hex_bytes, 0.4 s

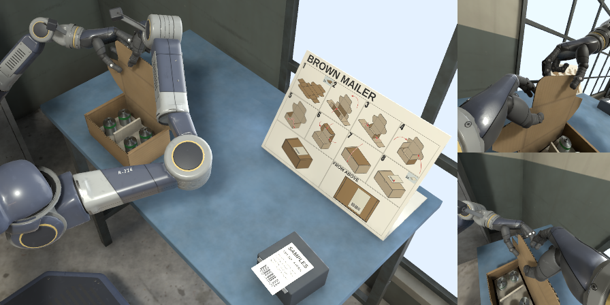R -244 793 1046, -49 87 11, 8 -8 99, 46, tips 15 16 124, 23 77 125, 7 77 125, -10 40 66, -22 39 60. L -279 853 1096, 65 53 -54, -76 39 -52, 45, tips 15 -17 125, 24 -77 125, 6 -77 126, -10 -40 66, -21 -39 60. Base. Camera 1864, 0 75 67, 100 0 0

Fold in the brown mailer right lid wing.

82F7BC81280581D80585D8008008008008008008008008008008008008008008007DC7C58008157F9808869800800800800800800800800800800800800800800800800800800
